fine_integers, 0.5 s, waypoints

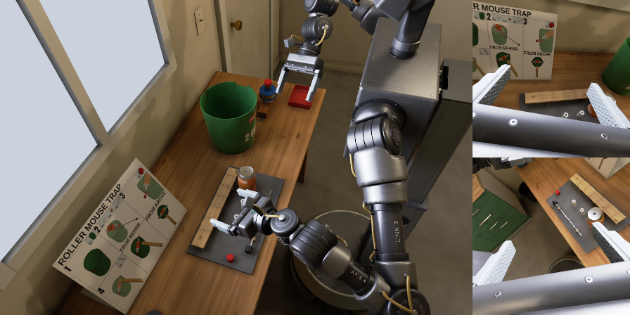R 323 50 444, 11 73 -68, 90 -36 -25, 110. L 394 447 337, 89 -25 -39, -27 -96 -1, 110. Base. Camera 127 896 1158, 29 -58 -76, -93 -37 -7
32316,5010,44429,-20693,-12456,-6722,11000,39387,44687,33654,24785,-3473,16494,11000,0,0,0

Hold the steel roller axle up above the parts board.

32295,4971,44440,-20691,-12451,-6729,11000,39377,44648,33672,24795,-3472,16495,11000,0,0,2733
